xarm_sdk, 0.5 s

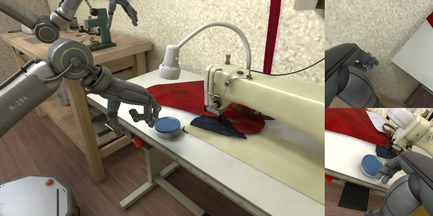R 575 -383 83, 2 0 -100, 100 9 2, 72, tips 18 11 148, 28 101 149, 7 100 149, -12 48 78, -25 47 71. L 728 266 254, 0 0 -100, -100 0 0, 114, tips 18 13 147, 25 -124 148, 5 -124 149, -15 -125 145, -33 -123 122. Camera 465 -862 414, 33 80 -50, 92 -40 -4
right.set_servo_cartesian([574.5, -382.6, 82.9, 178.7, 0.0, 95.0])
right.set_gripper_position(537)
right.move_thumb(18.0, 10.8, 148.3)
right.move_index(28.2, 101.2, 149.1)
right.move_middle(7.5, 100.5, 148.8)
right.move_ring(-11.9, 47.7, 78.2)
right.move_little(-25.0, 46.5, 70.6)
left.set_servo_cartesian([728.1, 266.0, 254.2, 179.9, 0.1, -90.0])
left.set_gripper_position(850)
left.move_thumb(17.9, 12.6, 147.0)
left.move_index(25.1, -124.1, 148.4)
left.move_middle(4.7, -124.5, 149.1)
left.move_ring(-14.9, -125.3, 144.6)
left.move_little(-33.4, -123.0, 122.4)

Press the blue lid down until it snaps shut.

right.set_servo_cartesian([536.9, -396.0, 97.2, 179.1, -0.2, 95.1])
right.set_gripper_position(746)
right.move_thumb(17.9, -3.7, 148.3)
right.move_index(28.2, 114.6, 149.2)
right.move_middle(7.5, 114.4, 148.8)
right.move_ring(-11.9, 47.7, 78.3)
right.move_little(-24.6, 46.6, 70.6)
left.set_servo_cartesian([728.7, 265.7, 253.7, 179.8, 0.1, -89.9])
